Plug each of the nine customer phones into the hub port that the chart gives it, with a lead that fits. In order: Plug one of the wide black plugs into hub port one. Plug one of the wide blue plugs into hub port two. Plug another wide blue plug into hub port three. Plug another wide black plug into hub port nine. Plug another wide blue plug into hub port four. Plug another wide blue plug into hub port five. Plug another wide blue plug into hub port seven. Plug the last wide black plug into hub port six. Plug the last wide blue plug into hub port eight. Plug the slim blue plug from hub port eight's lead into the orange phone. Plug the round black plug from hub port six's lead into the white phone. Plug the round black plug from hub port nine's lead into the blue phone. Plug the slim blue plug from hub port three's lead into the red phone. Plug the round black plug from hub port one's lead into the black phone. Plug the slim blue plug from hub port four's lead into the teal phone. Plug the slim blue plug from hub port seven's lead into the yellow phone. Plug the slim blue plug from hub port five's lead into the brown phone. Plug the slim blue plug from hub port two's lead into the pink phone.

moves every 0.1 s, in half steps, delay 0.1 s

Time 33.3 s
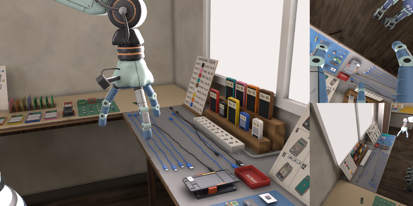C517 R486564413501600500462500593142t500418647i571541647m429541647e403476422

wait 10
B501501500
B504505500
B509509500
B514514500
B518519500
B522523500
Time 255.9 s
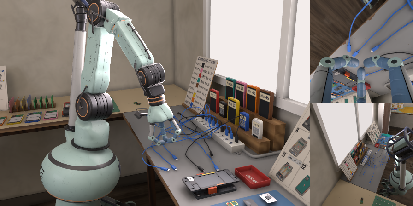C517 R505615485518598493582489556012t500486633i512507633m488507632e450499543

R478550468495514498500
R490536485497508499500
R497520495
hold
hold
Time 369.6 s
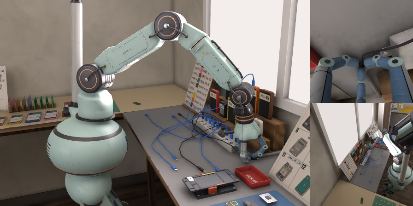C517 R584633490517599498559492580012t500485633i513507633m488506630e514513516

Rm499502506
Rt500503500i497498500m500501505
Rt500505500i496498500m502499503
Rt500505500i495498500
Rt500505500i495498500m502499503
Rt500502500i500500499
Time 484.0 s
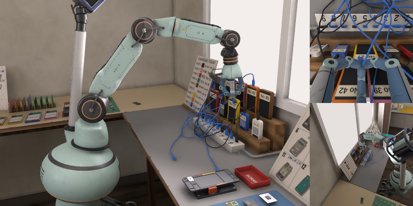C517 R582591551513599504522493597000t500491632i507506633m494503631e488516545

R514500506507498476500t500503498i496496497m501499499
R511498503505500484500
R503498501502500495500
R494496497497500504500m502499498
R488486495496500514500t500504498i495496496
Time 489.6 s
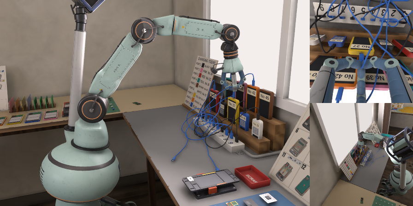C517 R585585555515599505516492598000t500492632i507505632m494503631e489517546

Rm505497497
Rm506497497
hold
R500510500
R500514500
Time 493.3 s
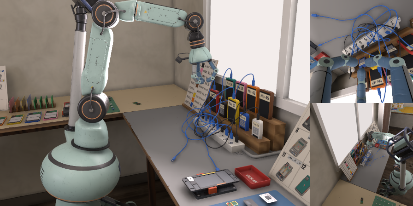C517 R549572544518598494575491565017t500483633i514509633m485508633e452500545

R468530465498538501500
R471532463500538500500
R472534461500536500500
R472536461497538499500
R473534462497538499500
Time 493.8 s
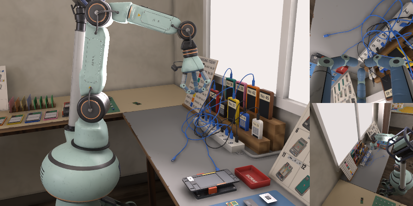C517 R540581533514598488593491535017t500483633i514509633m485508633e447499545

R473534462498538501500
R472534461498536501500
R472536461499536498500
R472536461499538498500
R472536461497538499500
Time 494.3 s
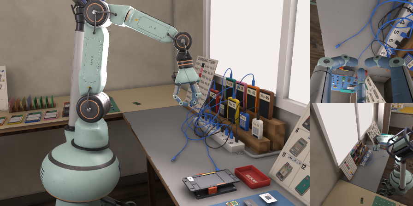C517 R532591522510598483600490500017t500483633i514509633m485508633e445498545

R473536462497538499500
R473536462498538501500
R473536462498538501500
R477540465497536499500
R478542467497536499500
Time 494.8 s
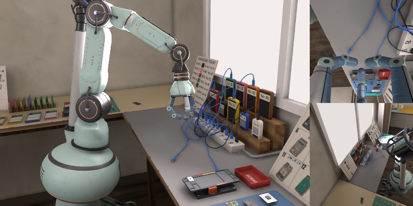C517 R525601511503598479593490464017t500483633i514509633m485508633e448499545

R477544469498538501500
R477546469498538501500
R478544468497536499500
R478546467497536499500
R482548471499532498500
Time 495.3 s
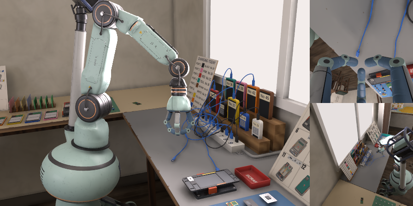C517 R518614502495598478575489434017t500483633i514509633m485508633e456500543

R485550476500528500500
R488542486498518501500
R494530494
R499516498499502498500
hold
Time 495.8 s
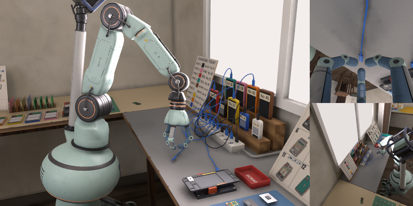C517 R515624498491597479562489422017t500483633i514509633m485508633e464503539

hold
hold
R499512498
R497526495500502500500
R497534495
R500536496500502500500
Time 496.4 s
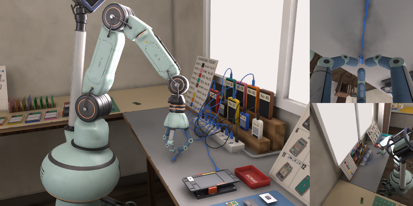C517 R515628497491597479561488421017t500483633i514509633m485508633e466504538

R503528496
R505518497
R504512500
R503510501
hold
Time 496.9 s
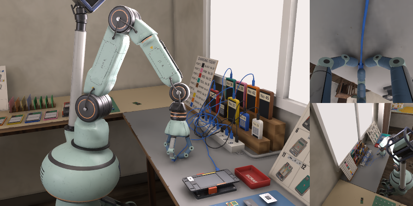C517 R515634496491597479560488421017t500483633i514509633m485508632e472506536

R500508500
Ri501499500m501500502
hold
Rt500505500i496497500m503498502
R500510500
R500514500t500505500
Rt500504500i496498500m503499502
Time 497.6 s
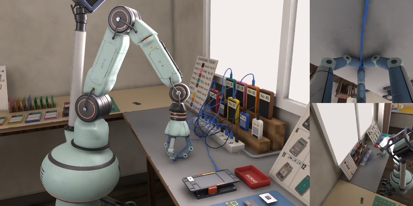C517 R515634496491597479560488421011t500488632i511506632m485508631e472506536

Rt500499500i496498500
R503512501i496498500
R503510501i496497500m498501502
Rt500502500i499499499m500501502
R498508501t500504499i497498497m503499500
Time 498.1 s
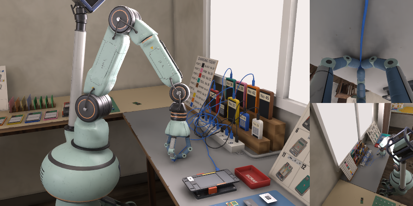C517 R516634496491597479560488421007t500488632i506504633m486507630e472506536

R497506499t500506497i495496495m506498498
hold
R500504500i494496495m504498499
R500500500
R500494500
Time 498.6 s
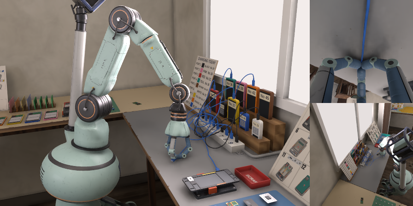C517 R515634497491597479560488421002t500490631i506505632m491505628e472506536

R500486500t500504498i495496496m500500501
R500472500t500503499i496496497m499500502
R500460500
R500456500m500500501
R499462498t500503498
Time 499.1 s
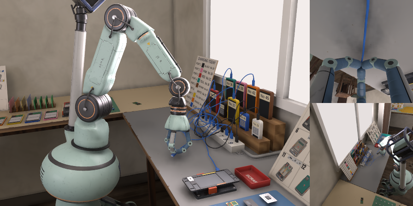C517 R515627497492597479560488421002t500491632i506505632m491505629e468504537

R499478498
R500492500
hold
hold
hold
R500494500e502494499
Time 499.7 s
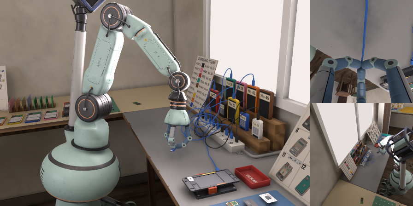C517 R515623496491597479560488421002t500491632i506505632m491505629e464503539

R500480500e501482497
R502468499e501468497
R503458501e499460498
R503448501e494456501
R500448500e494456501
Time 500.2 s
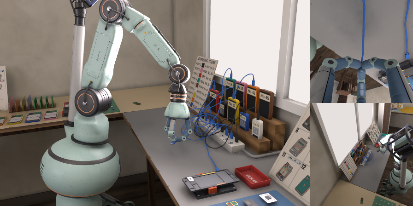C517 R516615497491597479560488421002t500491632i506505632m491505629e464496538

R500456500e499458498
R501456502e499456498
R501458502e501456497
R502458499e503456496
R502462499e504456495
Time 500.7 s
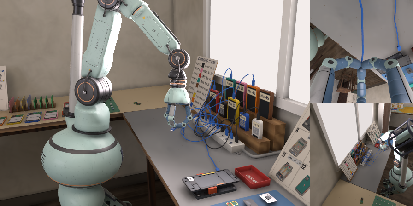C517 R516602497491597479560488421002t500491632i506505632m491505629e463484538

R501460502e503454496
R501460502e504454495
R500460500500500500500e503452494
R500464500e507452492
R500474500e512456489
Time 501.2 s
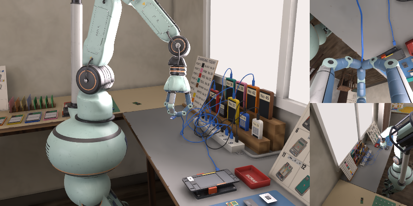C517 R516591497492597479560488421002t500491632i506505632m491505629e464472537

R497488499e513470491
R495498498
hold
hold
R497496499500500500500
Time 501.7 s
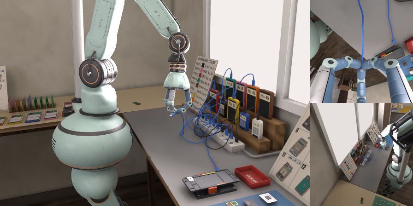C517 R515589496491597479560488421002t500491632i506505632m491505629e466465535

R503498501
hold
R505498502500498500500
R511496503502492499500
R523492508504482500500
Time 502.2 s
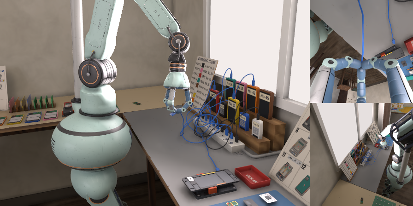C517 R516588497491597479561489422002t500491632i506505632m491505629e466465535

R534490513505472502500
R540488515507466501500
R543486516507464501500
R544486515507462501500
R545486517507462501500
